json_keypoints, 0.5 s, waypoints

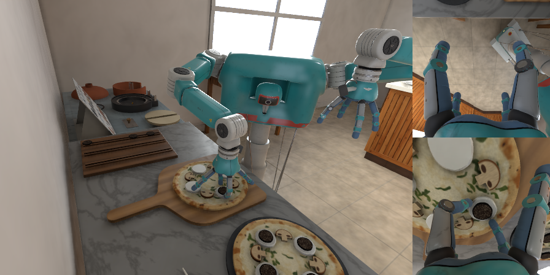R 541 -104 902, 0 0 -100, 89 45 0, 46, tips 0 -30 123, 96 0 109, 0 30 123, -96 0 109. L 435 217 1137, 0 0 -100, 0 -100 0, 126, tips 0 73 123, 73 0 123, 0 -73 123, -73 0 123. Base. Camera 1115 -53 1375, -87 -18 -46, -23 97 6
{"right": {"points": [540.5, -103.9, 1022.5, 511.0, -119.1, 902.5, 570.1, -89.5, 902.4], "thumb": [0.0, -29.6, 122.9], "index": [96.2, 0.0, 108.6], "middle": [0.0, 29.9, 122.8], "ring": [-96.2, 0.0, 108.6]}, "left": {"points": [435.5, 216.6, 1257.2, 435.3, 143.5, 1137.2, 435.3, 289.6, 1137.2], "thumb": [0.0, 72.7, 123.1], "index": [72.8, 0.0, 123.1], "middle": [0.0, -72.8, 123.1], "ring": [-72.8, 0.0, 123.1]}, "base": [0.0, 0.0, 0.000]}

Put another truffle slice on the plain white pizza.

{"right": {"points": [526.9, -121.1, 1056.9, 496.4, -136.7, 936.9, 557.3, -106.3, 936.8], "thumb": [0.0, -31.6, 122.9], "index": [95.5, 0.0, 109.0], "middle": [0.0, 31.5, 123.0], "ring": [-96.4, 0.0, 108.0]}, "left": {"points": [435.4, 216.5, 1257.2, 435.3, 143.4, 1137.2, 435.3, 289.5, 1137.2]}, "base": [0.3, 0.0, 0.000]}
